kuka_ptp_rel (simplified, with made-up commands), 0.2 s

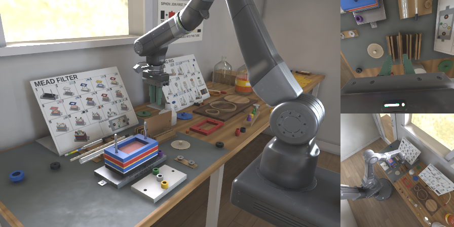R joints -3 43 75 0 62 97, 612 -38 176, -1 0 -100, 100 -7 -1, 26. Torso joints 445. Base. Camera -87 732 522, 58 -73 -36, -77 -63 3

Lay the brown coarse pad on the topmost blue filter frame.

PTP_REL {A1 1.72, A2 2.28, A3 -0.68, A4 0.00, A5 -1.61, A6 -1.72}
